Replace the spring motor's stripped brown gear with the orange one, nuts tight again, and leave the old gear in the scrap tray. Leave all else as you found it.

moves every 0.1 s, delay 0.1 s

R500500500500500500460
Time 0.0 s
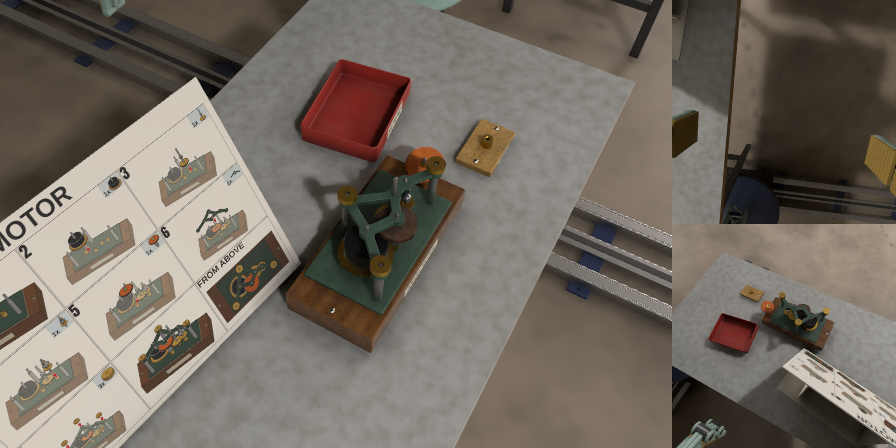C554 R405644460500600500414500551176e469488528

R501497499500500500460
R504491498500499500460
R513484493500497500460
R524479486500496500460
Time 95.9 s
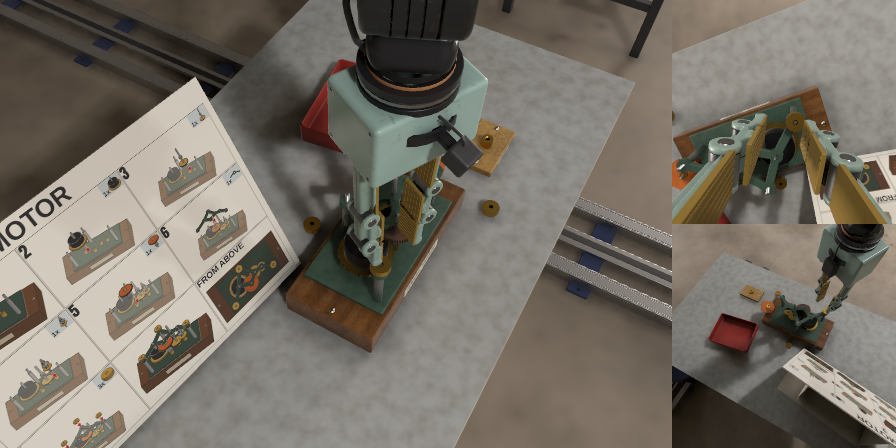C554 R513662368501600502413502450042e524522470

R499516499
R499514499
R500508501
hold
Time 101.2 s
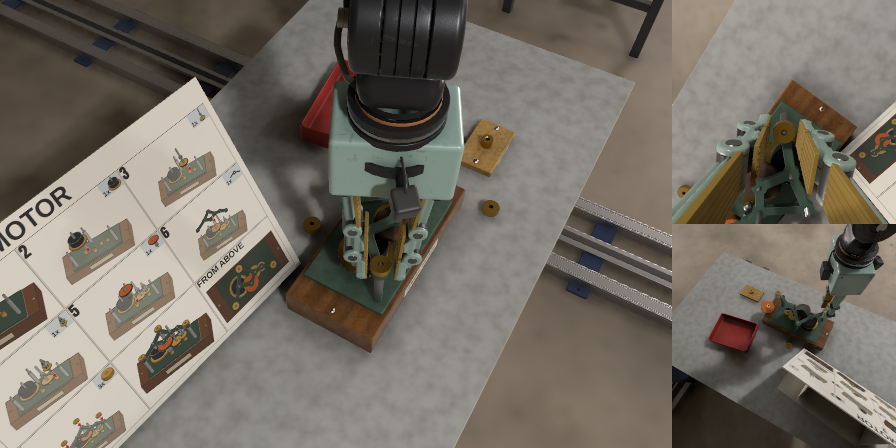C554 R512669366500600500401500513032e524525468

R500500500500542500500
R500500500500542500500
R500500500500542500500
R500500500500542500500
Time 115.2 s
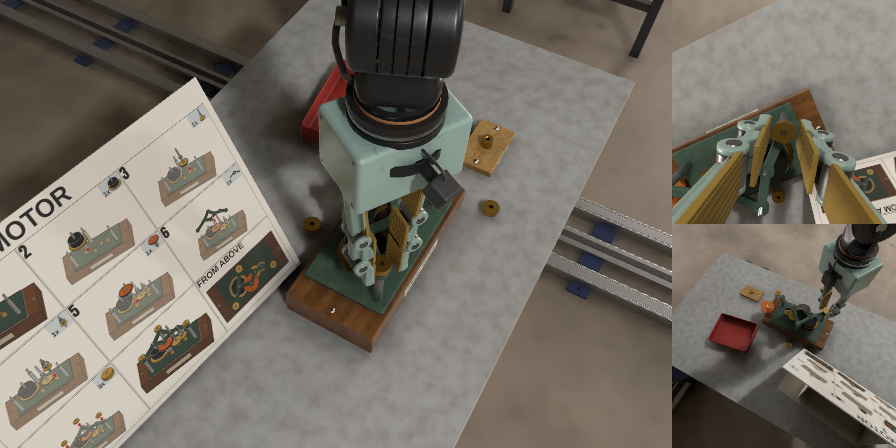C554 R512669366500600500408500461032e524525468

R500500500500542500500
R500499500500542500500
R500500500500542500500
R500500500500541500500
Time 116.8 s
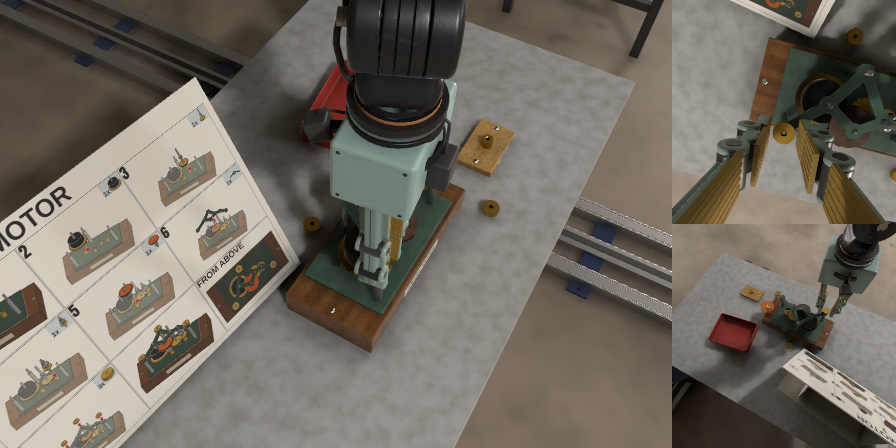C554 R512669366500600500547500588032e524525468

R500500500500542500500
R500501500500542500487
R500500500500532500500
R500500500500517500500
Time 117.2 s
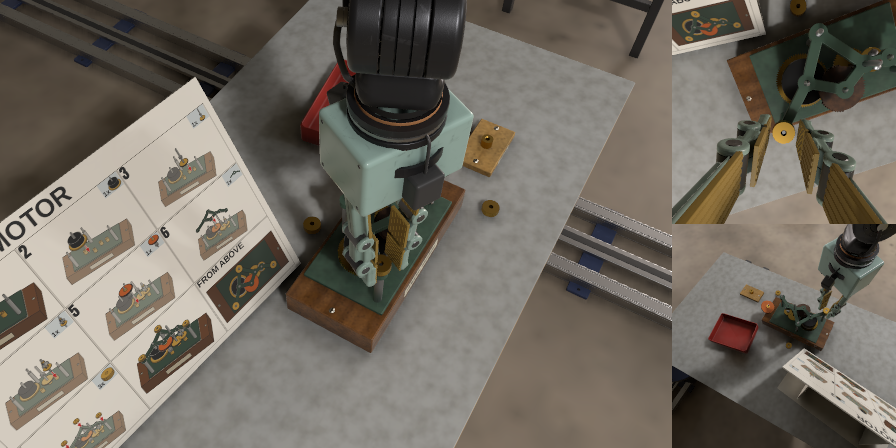C554 R512669366500600500589500545032e524525468

R500500500500506500500
hold
hold
R500500500500500500493
hold
R500500500500500500504
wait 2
R500500500500483500500
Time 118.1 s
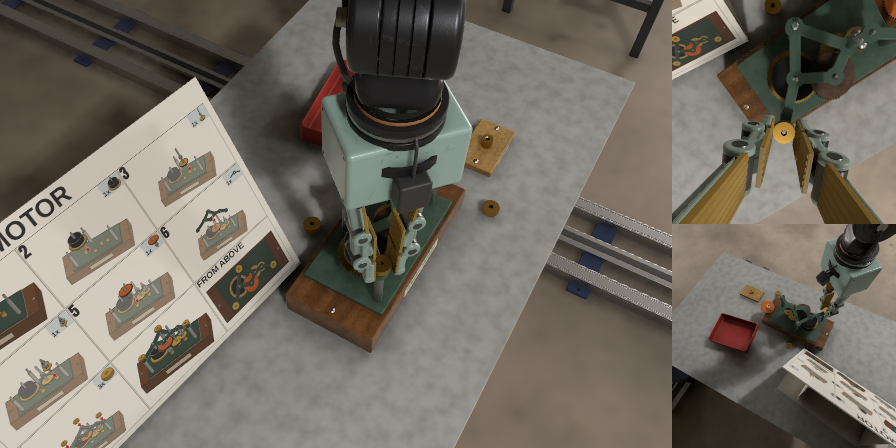C554 R512669366500600500595500530024e524525468

R500500500500465500500
R500500500500458500500
R500500500500458500500
R500500500500458500500
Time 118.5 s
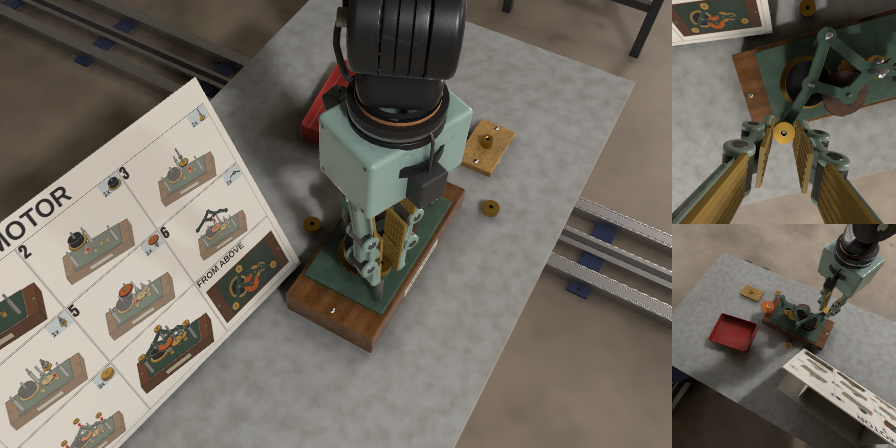C554 R512669366500600500576500565024e524525468

R500500500500458500500
R500500500500458500500
R500500500500458500500
R500500500500458500500
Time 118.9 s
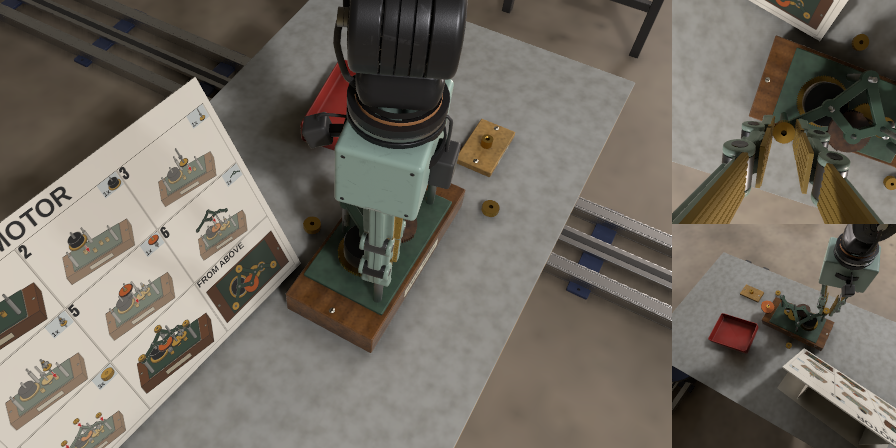C554 R512669366500600500525500597024e524525468

R500500500500457500500
R500500500500458500500
R500500500500458500500
R500500500500458500500
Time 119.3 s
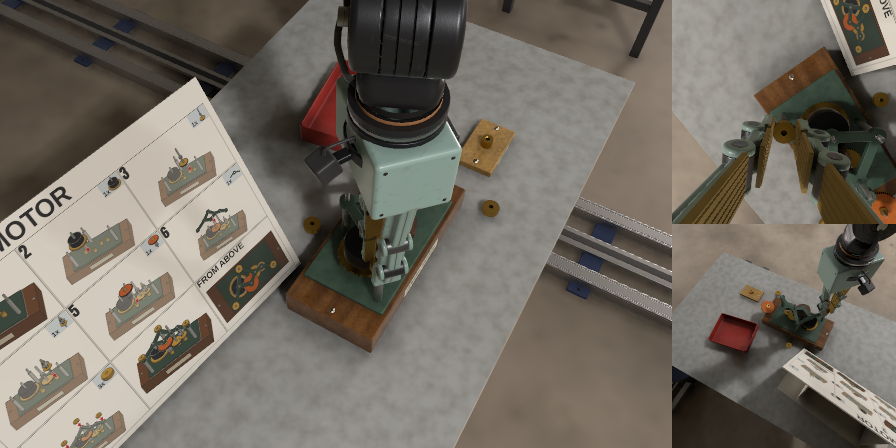C554 R512669366500600500464500593024e524525468

R500500500500457500500
R500500500500458500500
R500500500500458500500
R500500500500458500500
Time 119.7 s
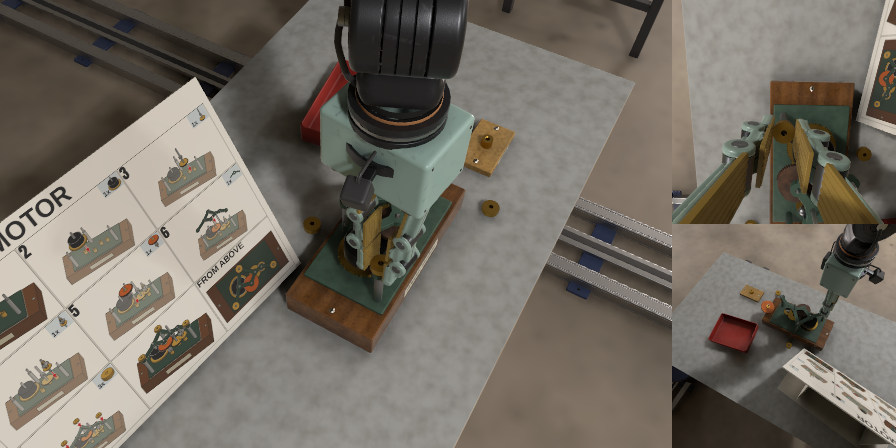C554 R512669366500600500417500555024e524525468

R500500500500458500500
R500500500500458500500
R500500500500458500500
R500500500500458500500
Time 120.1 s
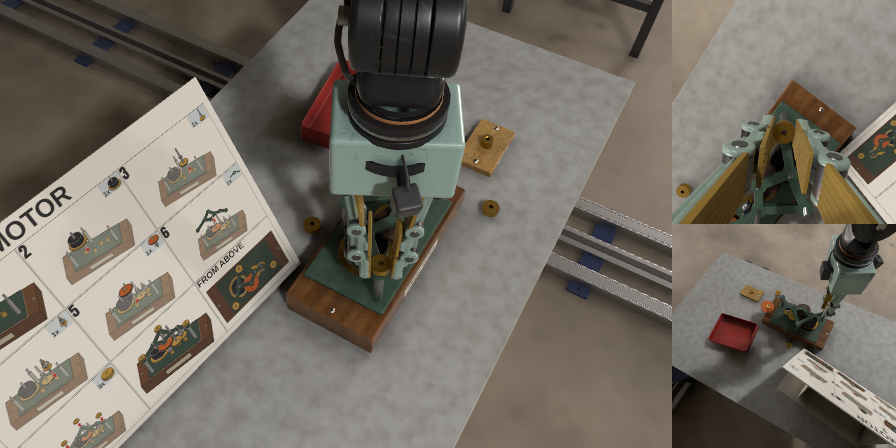C554 R512669366500600500400500497024e524525468

R500500500500458500500
R500500500500458500500
R500500500500458500500
R500500500500458500500
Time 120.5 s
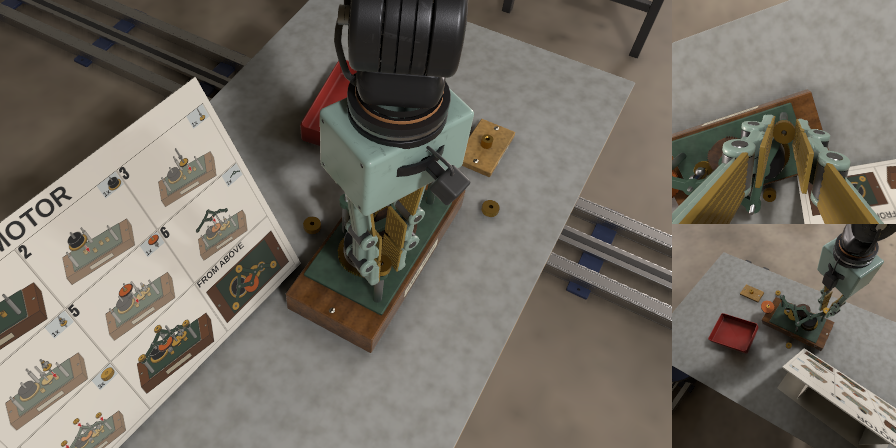C554 R512669366500600500420500440024e524525468

R500500500501458500500
R500500500501458500500
R500500500500458500500
R500500500500457500500
